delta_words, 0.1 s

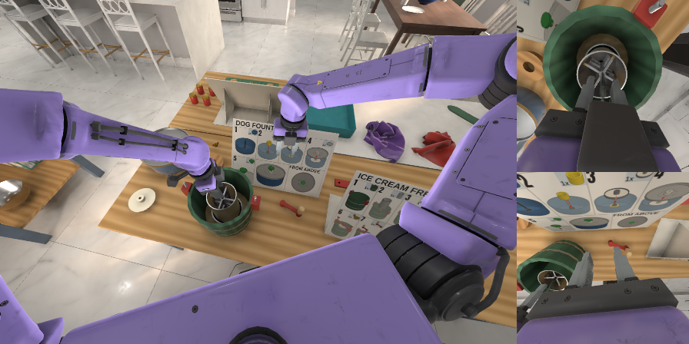R 94 462 380, 0 100 0, 100 0 -8, 39. L -136 528 263, 14 99 2, 15 0 -99, 31. Base. Head -16 58. Camera 739, 0 84 54, 100 0 0

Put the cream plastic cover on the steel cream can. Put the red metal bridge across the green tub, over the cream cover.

R right 54 down 17 near 2 cw 1 open 9 L left 3 up 24 away 1 tipaway 0 open 3 B500500500
